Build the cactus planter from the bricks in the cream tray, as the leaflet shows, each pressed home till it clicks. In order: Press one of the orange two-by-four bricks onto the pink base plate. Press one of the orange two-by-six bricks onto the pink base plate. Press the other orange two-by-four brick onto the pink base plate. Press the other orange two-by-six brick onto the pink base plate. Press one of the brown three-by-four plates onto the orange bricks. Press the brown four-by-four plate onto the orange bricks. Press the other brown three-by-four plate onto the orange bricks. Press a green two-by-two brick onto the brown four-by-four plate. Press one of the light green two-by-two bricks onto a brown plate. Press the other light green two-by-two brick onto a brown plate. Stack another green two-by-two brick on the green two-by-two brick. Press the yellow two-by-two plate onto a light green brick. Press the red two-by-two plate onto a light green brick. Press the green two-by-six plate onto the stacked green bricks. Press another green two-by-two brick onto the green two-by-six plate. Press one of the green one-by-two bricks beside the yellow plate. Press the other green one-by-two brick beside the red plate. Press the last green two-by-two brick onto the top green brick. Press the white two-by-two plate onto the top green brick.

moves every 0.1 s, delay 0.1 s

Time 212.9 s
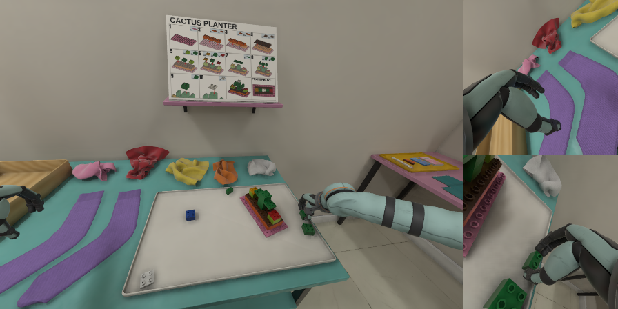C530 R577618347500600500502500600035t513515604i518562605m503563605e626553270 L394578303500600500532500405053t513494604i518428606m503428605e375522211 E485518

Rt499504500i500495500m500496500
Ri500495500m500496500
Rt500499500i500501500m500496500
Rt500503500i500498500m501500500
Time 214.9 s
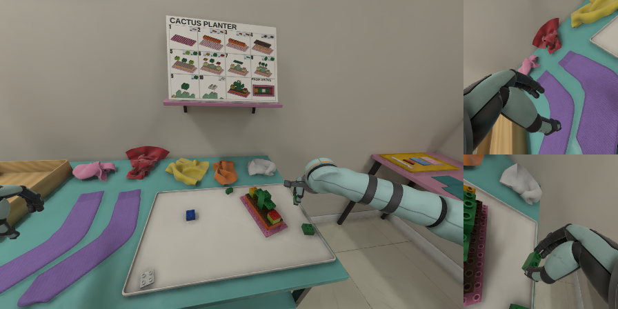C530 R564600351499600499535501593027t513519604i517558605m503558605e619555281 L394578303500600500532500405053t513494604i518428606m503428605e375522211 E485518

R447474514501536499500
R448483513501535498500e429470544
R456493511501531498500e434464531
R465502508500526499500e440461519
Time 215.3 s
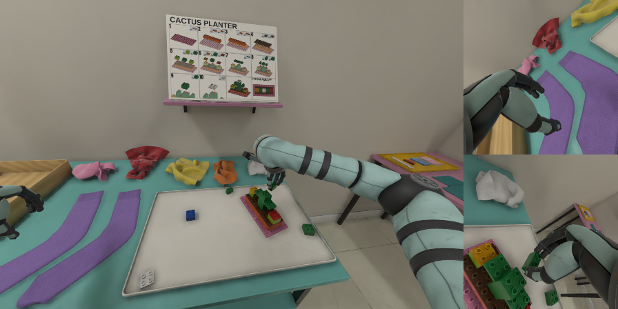C530 R542591357500600499578501563027t513519604i517558605m503558605e592551302 L394578302500600500532500405053t513494604i518428606m503428605e376522211 E485518

R477507506501518500500e456468509
R490507504502509500500e474484504
R498505501501503501500e489496502
R501502499500501501500
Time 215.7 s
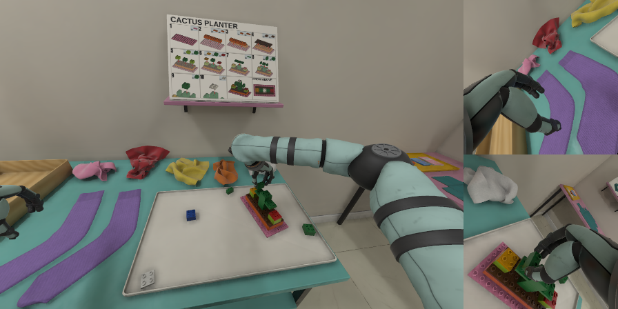C530 R534595360501600500590499543027t513519604i517558605m503558605e574537307 L394578302500600500532500405053t513494604i518428606m503428605e376522210 E485518

hold
R501498499
hold
R501501499499500500500t500516496m501495498
R502504500498501499500
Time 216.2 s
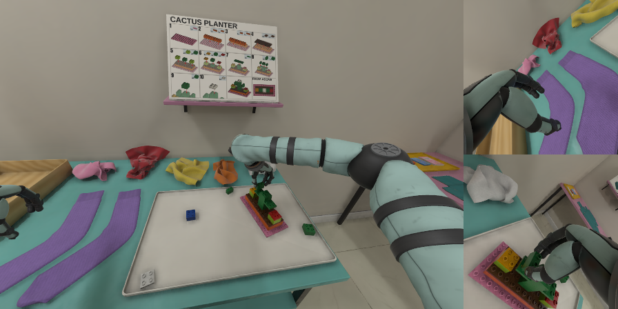C530 R534595360500600500591500543027t513519604i517558605m503558605e573537308 L394578302500600500532500405053t513494604i518428606m503428605e376522210 E485518

R502505500
R501504500
R501502499
R502500498
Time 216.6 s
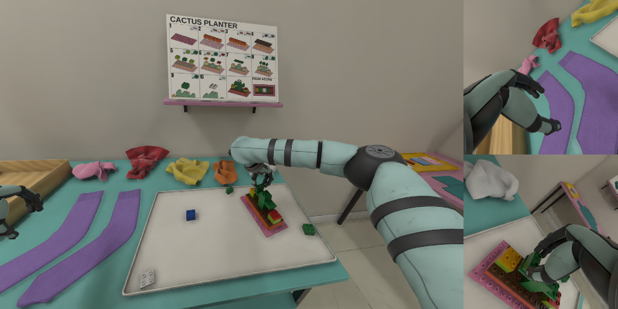C530 R534597360501600498591500542027t512519604i517558605m504559605e572538308 L394578302500600500532500405053t513494604i518428606m503428605e376522210 E485518

R502499499
R501499500
R500499500
R500500499
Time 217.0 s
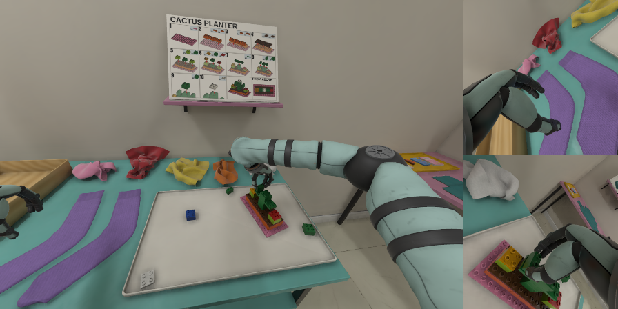C530 R534597360501600498591500542027t512519604i517557605m504559605e572538308 L394578302500600500532500405053t513494604i518428606m503428605e376522211 E485518

R500500498
hold
R501500498
R501500499
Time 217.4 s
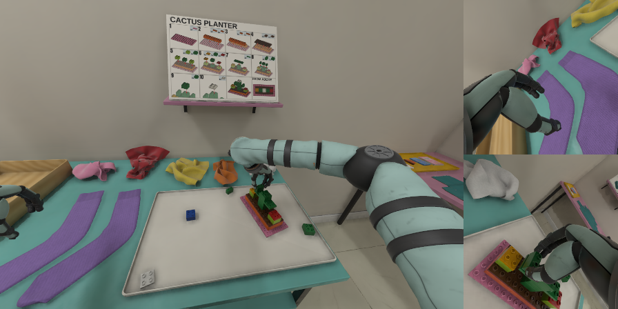C530 R534598360501600498591500542027t512519604i517558605m504558605e572539308 L394578302500600500532500405053t513494604i518428606m503428605e376522211 E485518

hold
hold
R501500499500501500500
R501502499500502500500t502516496
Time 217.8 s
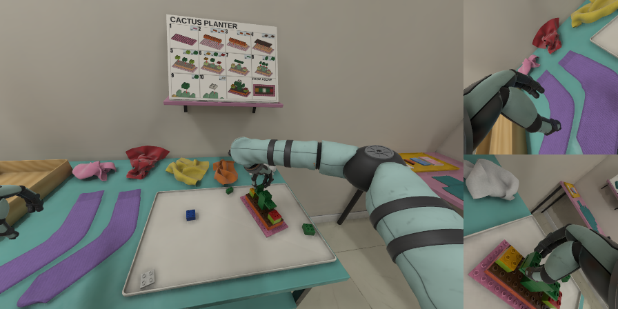C530 R534598360501600498591500541027t512519604i517557605m504558605e572539308 L394578302500600500532500405053t513494604i518428606m503428605e376522211 E485518

R501503499
R501503499
hold
hold
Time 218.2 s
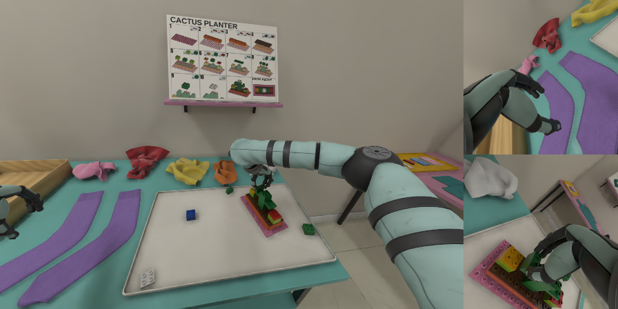C530 R534599360501600498592500540027t513519604i517557605m504558605e572539308 L394578302500600500532500405053t513494604i518428606m503428605e376522211 E485518

hold
R500499499t501508498i500495499m500497499
R500497499t499500500i500499500m500499500
R500495499t500499500i500501500m500501500
R500492499t500499500i500502500m500502500
R499486499501500501500t500499500i500502500m500503500
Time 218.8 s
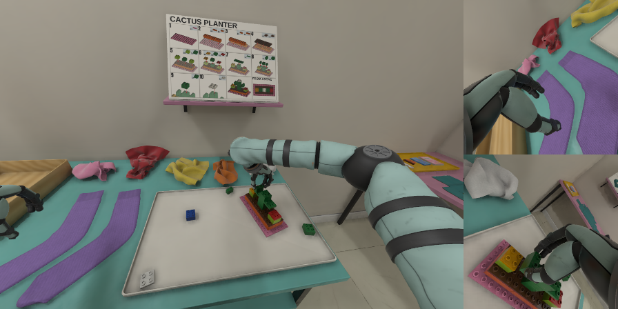C530 R534598360501600498592500540030t512517604i518559605m504559605e571538308 L394577302500600500532500405053t513494604i518428606m503428605e376522210 E485518

R496482501502499501500t500498500i500503500m500503500
R488485506502495500500t500495500i500507500m500506500
R478492511501492500500
R470504516500489500500m500504500
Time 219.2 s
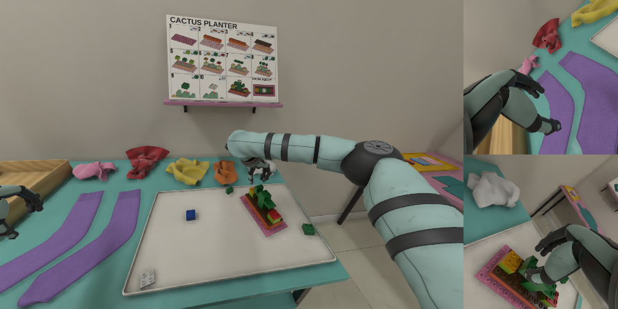C530 R529592363500600500590500545037t512514604i518564605m503564605e569536308 L394577302500600500532500405053t513494604i518428606m503428605e375522211 E485518

R465515520500487500500
R464525520501487500500
R466531517501488501500
R475526512501491501500
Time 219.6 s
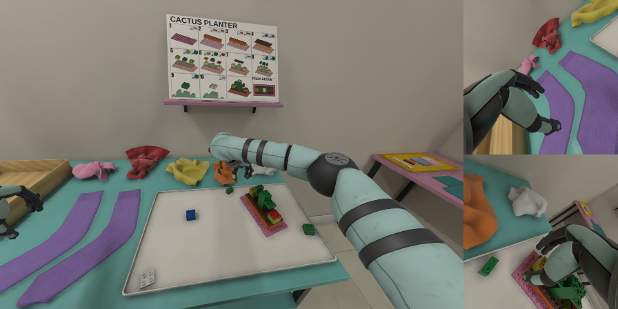C530 R515600371501600499580500560042t512512604i518567605m503567605e556545310 L394578302500600500532500405053t513494604i518428606m503428605e376522210 E485518

R485517507501494501500
R494508503
hold
R501499499
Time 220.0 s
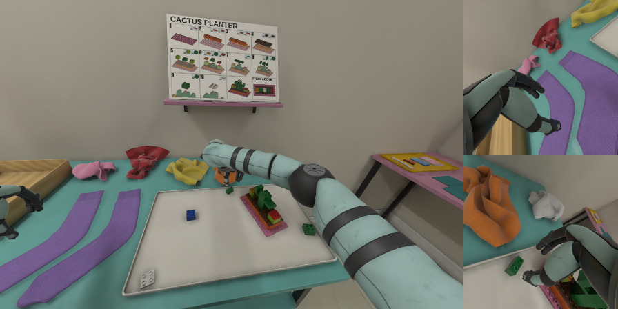C530 R508607374500600499576501565042t512512604i518567605m503567605e547552310 L394577302500600500532500405053t513494604i518428606m503428605e376522210 E485518

R501498499501500500500
R500500499
R497507500
R494514502
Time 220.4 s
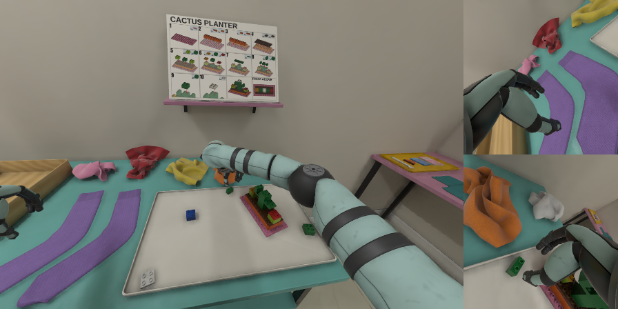C530 R508608375500600500576500566042t512512604i518567605m503567605e547552310 L394578302500600500532500405053t513494604i518428606m503428605e376522210 E485518

R496516501501499500500
R499515499
R501512498
R502508498
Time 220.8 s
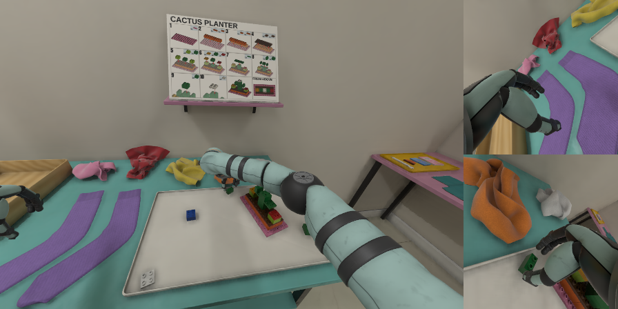C530 R506615375500600500575499566042t512512604i518567605m503567605e543557309 L394578302500600500532500405053t513494604i518428606m503428605e376522210 E485518

R502504499
R501503499
hold
hold
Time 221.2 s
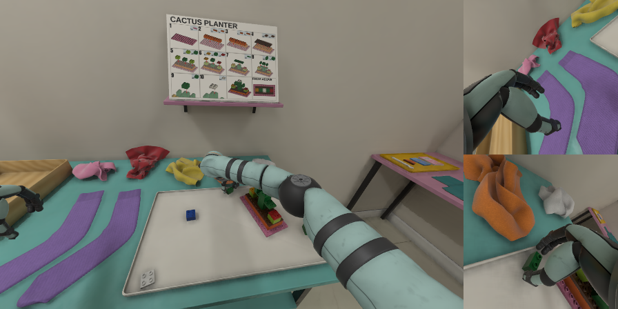C530 R506618376500600501575499566042t512512604i518567605m503567605e543559309 L394578302500600500532500405053t513494604i518428606m503428605e376522210 E485518

hold
hold
hold
R502499498
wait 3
Rt500506500i500495500m500495500
hold
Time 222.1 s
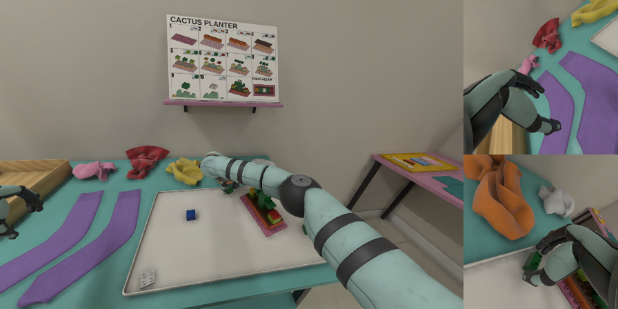C530 R506618375500600501575499566042t512512604i518567605m503567605e543559309 L394578302500600500532500405053t513494604i518428606m503428605e376522210 E485518

Ri500495500
Rt500504500i500495500m500495500
Rt500504500i500495500m500496500
Ri500495500m500495500
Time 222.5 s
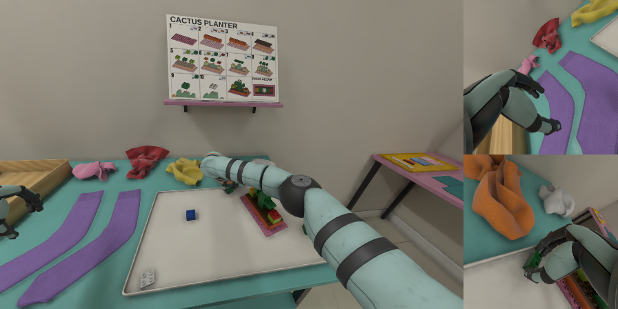C530 R506618375500600501575499566031t513518604i518561605m504561605e543559309 L394578302500600500532500405053t513494604i518428606m503428605e376522210 E485518

Rt501500500i500499500m499500500
Rt501506499i500496499m500499499
Rt501513497i500493498m500497499
Rt501517496i500490498m501495499
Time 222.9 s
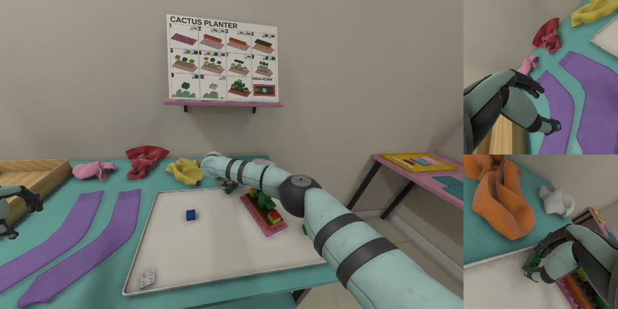C530 R506618375500600501575499566029t513518604i518559605m503560605e543559309 L394578302500600500532500405053t513494604i518428606m503428605e376522210 E485518

Ri500491498
Rt501516496i499489497m500494498
R502497498m500493498
R502495498
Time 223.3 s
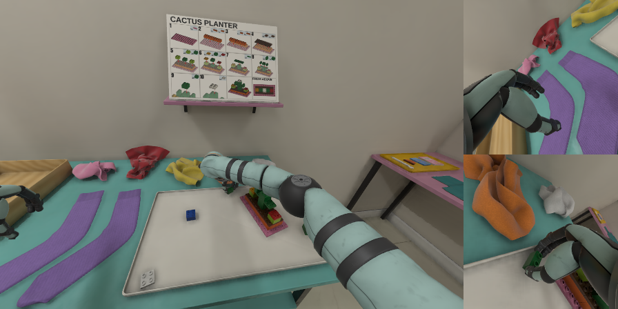C530 R506618375500600501575499566027t513520604i518559605m504559605e543559309 L394578302500600500532500405053t513494604i518428606m503428605e376522210 E485518

R501490499
R501485499
R502474498500499500500
R504459497500496500500
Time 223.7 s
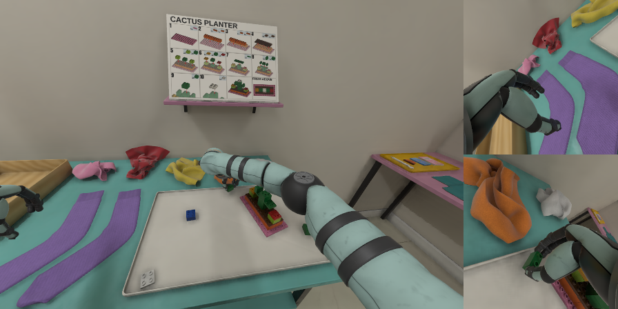C530 R506613375500600501575499566026t513519604i517558605m503559605e544557309 L394578302500600500532500405053t513494604i518428606m503428605e376522210 E485518

R506451494500490500500
R509452491499483500500e532471501
R513462488499475500500
R516477486499468500500
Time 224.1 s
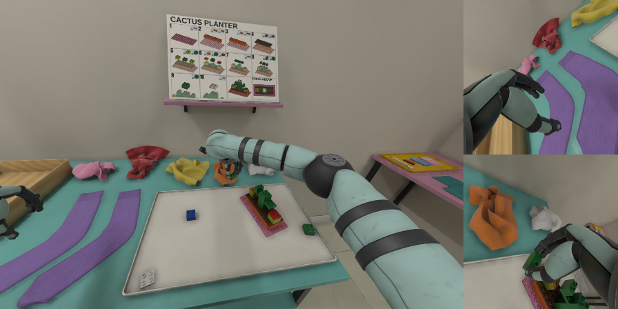C530 R509594373500600501560499580026t513519604i517558605m503559605e554546310 L394578302500600500532500405053t513494604i518428606m503428605e376522210 E485518

R518490484499463501500
R519496483499461501500
R519498483500461500500
R519499483500460500500
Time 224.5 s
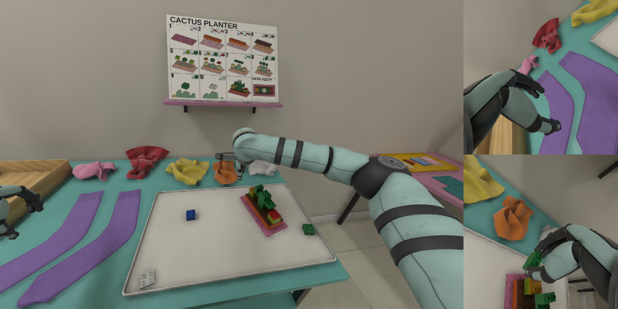C530 R516590366500600501509499600026t513519604i517558605m503559605e578544307 L394578302500600500532500405053t513494604i518428606m503428605e376522210 E485518

R519499483499460500500
R519499483499460500500
R519500483499460501500
R519500483499460501500
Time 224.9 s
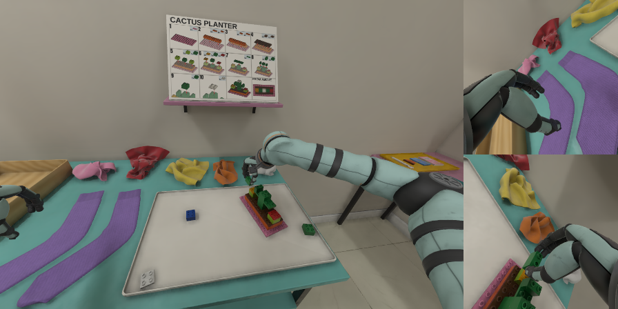C530 R523590359500600500451500587026t513519604i517558605m503559605e597547300 L394578302500600500532500405053t513494604i518428606m503428605e375522211 E485518

R518499483499460501500
R518499484499460501500
R518499484500460500500
R518499484500460500500
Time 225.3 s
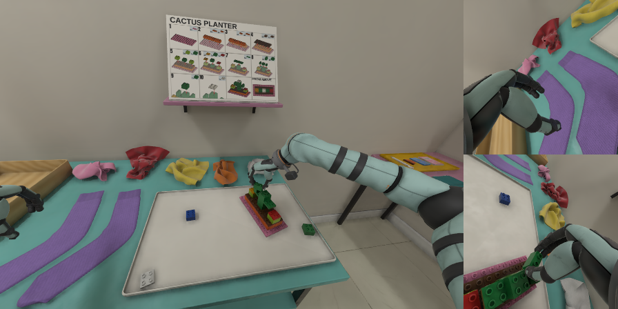C530 R531590352500600500410500544026t513519604i517558605m503559605e606550294 L394578302500600500532500405053t513494604i518428606m503428605e375522211 E485518

R518499483499460500500
R517499483499461500500
R516500485499464500500
R513502487499470500500
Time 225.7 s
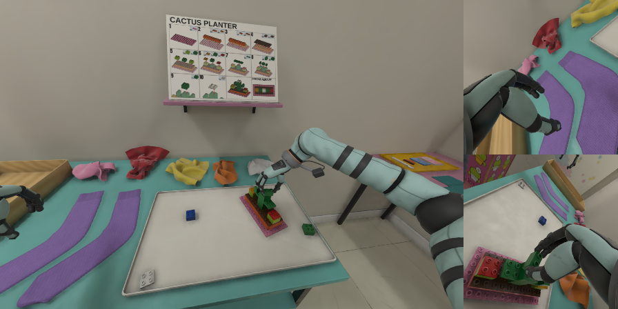C530 R539590345500600500401500487026t513519604i517558605m503559605e606553293 L394578302500600500532500405053t513494604i518428606m503428605e375522211 E485518

R510506490499477500500
R507513493499485500500
R504513495499492500500
hold
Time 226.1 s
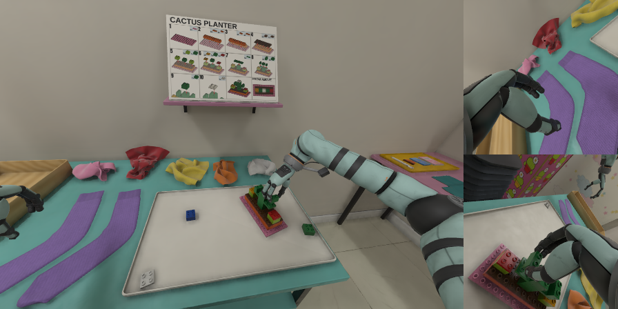C530 R542594341500600500409499458026t513519604i517558605m503559605e605556295 L394578302500600500532500405053t513494604i518428606m503428605e376522211 E485518

R500500499
hold
Rt500516496
hold
hold
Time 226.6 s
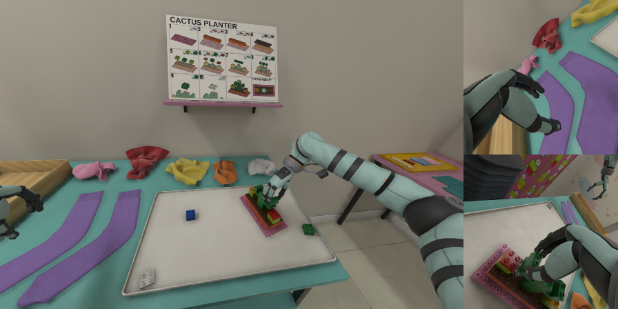C530 R543595341500600499410499457026t513519604i517558605m503559605e604557295 L394578302500600500532500405053t513494604i518428606m503428605e375522211 E485518

hold
R499499500
hold
R500498499
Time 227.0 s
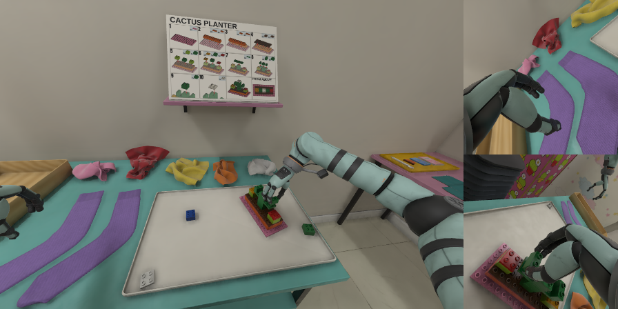C530 R542595341500600499409499457026t512519604i517558605m503559605e604557295 L394578302500600500532500405053t513494604i518428606m503428605e375522211 E485518

hold
R500499498
R500502499500499500500
R500504500
R500504499
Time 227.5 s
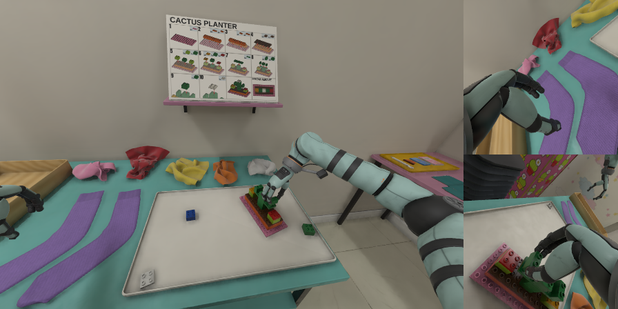C530 R542596341500600499410499457026t512519604i517558605m503559605e604557295 L394578302500600500532500405053t513494604i518428606m503428605e375522211 E485518

R500503499
R501502499
hold
hold
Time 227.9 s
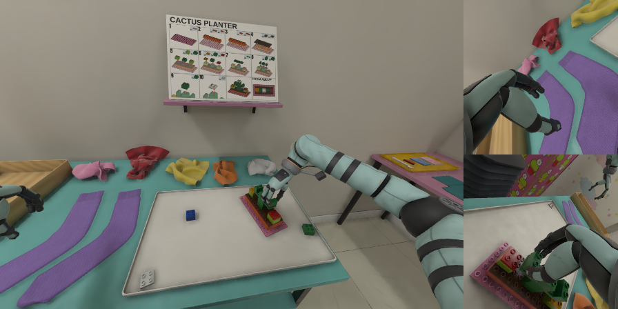C530 R542598341500600499410499457026t512519604i517558605m503559605e604558295 L394578302500600500532500405053t513494604i518428606m503428605e375522211 E485518

R500499500
R499499500
R499499499
R500499498
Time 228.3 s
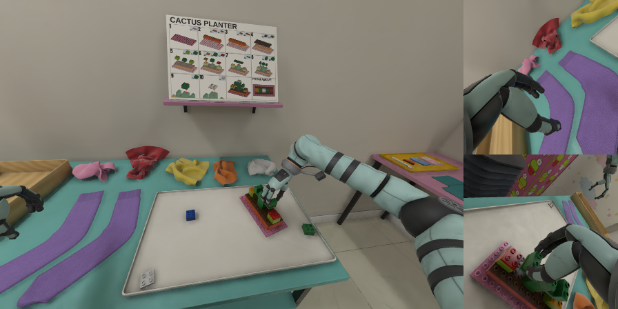C530 R542598342500600499410499457026t512519604i517558605m503559605e603559296 L394578302500600500532500405053t513494604i518428606m503428605e375522211 E485518

R500499497
R500499498
R501499499
hold
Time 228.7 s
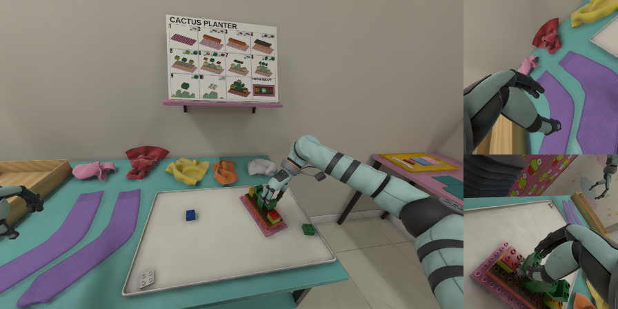C530 R542598341500600499410499457026t512519604i517558605m503559605e604559295 L394578302500600500532500405053t513494604i518428606m503428605e375522211 E485518

hold
R500501499
R500502499
R501503499
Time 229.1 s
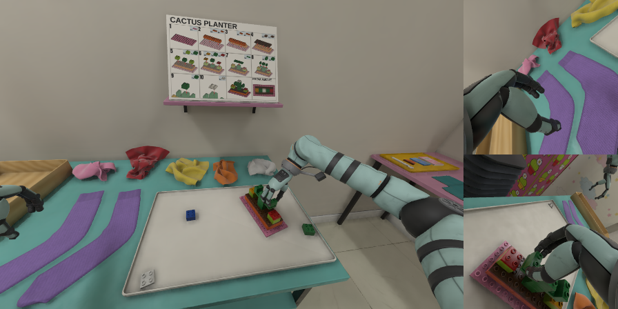C530 R542598341500600499410499457026t512519604i517558605m503559605e604559295 L394578302500600500532500405053t513494604i518428606m503428605e376522211 E485518

R501503499
hold
hold
R500499499t501512497i500493498m500496498
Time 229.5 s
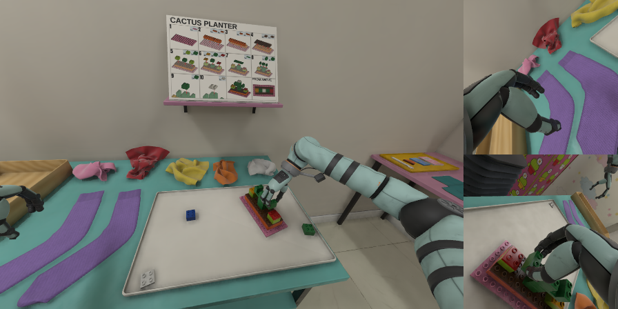C530 R542599342500600499410499457027t512519604i517558605m503559605e604559295 L394578302500600500532500405053t513494604i518428606m503428605e376522211 E485518

R500498499t500504500i500498500m500498500
R501496499t500499500i500501500m500501500
R501492499t500499500i500501500m500501500
R501486499501501500500t500499500i500502500m500502500
R502482498501504500500t500498500i500502500m500502500
R506485497500510500500t500494500i500506500m500506500e509489493
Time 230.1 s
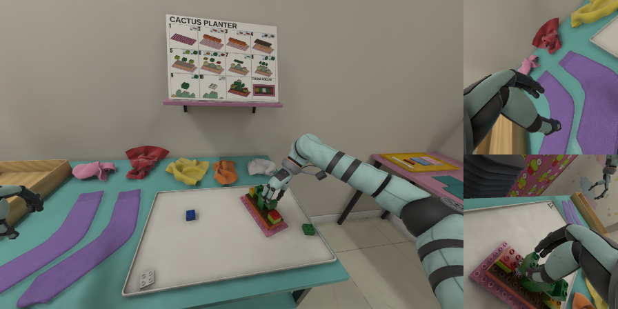C530 R542596341500600500410500457030t512518604i517560605m503560605e604558295 L394578302500600500532500405053t513494604i518428606m503428605e375522210 E485518

R511491496500517500500t501489500i500511500m500511500
R516495495500525500500
R520498495500531500500
R522499494500534500500
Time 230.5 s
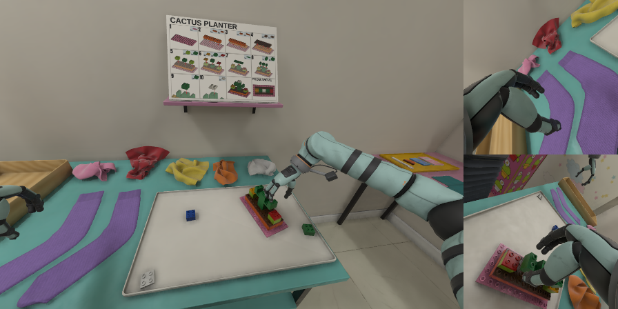C530 R547592340500600500402500481048t512509605i517569605m503570605e612553289 L394578302500600500532500405053t513494604i518428606m503428605e376522211 E485518

R522498494500535501500
R521499494500535501500
R521501493500535501500
R521505493500535500500
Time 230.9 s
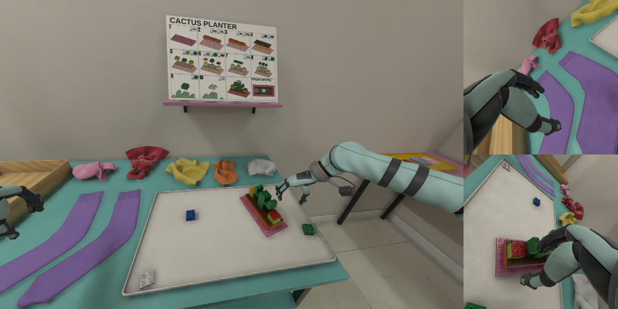C530 R556592338500600500406500534053t513506605i517571605m503572605e622544274 L394578303500600500532500405053t513494604i518428606m503428605e375522211 E485518

R521510494500535500500
R521513494500535500500
R522515494500535500500
R522516494500536500500
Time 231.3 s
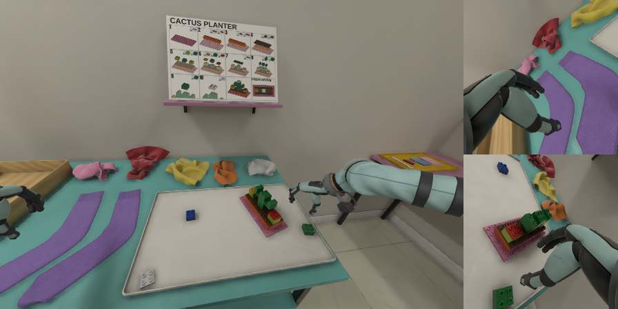C530 R565597336500600500437500577053t513506605i517571605m503572605e626535263 L394578303500600500532500405053t513494604i518428606m503428605e375522211 E485518

R521515494500535500500
R519514495501532500500
R517514496501529499500
R512510497500521499500
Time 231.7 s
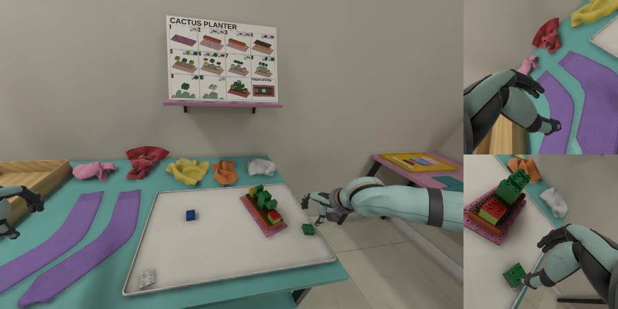C530 R574604334499600500483500599053t513506605i517571605m503572605e626533260 L394578303500600500532500405053t513494604i518428606m503428605e375522211 E485518

R508505498500512500500
R504502498500506500500
hold
hold
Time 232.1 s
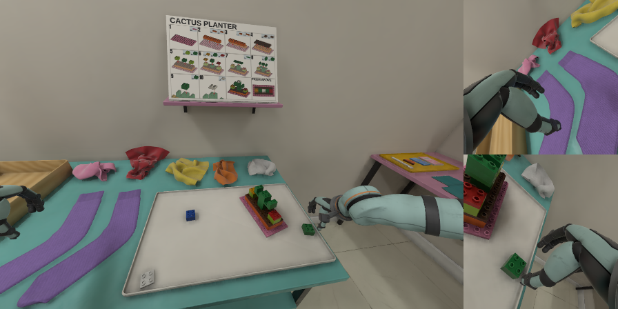C530 R578608333499600500505500600053t513506605i517571605m503572605e626534261 L394578303500600500532500405053t513494604i518428606m503428605e375522211 E485518

hold
R495511497500500499500t500506500i500495500m500495500
R490523495
R493524496i500495500m500495500
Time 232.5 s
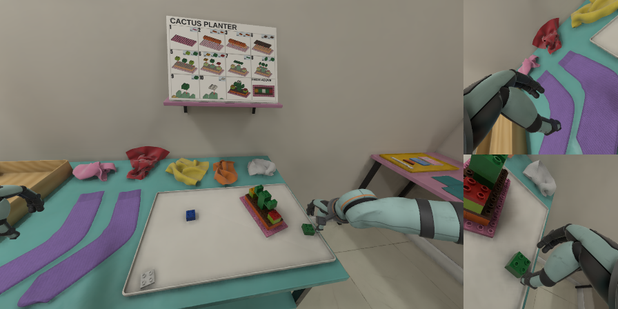C530 R577612332500600500505500600048t513508605i517569605m503570605e627536262 L394578303500600500532500405053t513494604i518428606m503428605e375522211 E485518

R498518498t500505500i500495500m500495500
R500509499t500504500i500495500m500495500
R500502499t500504500i500495500m500495500
Rt500504500i500495500m500495500
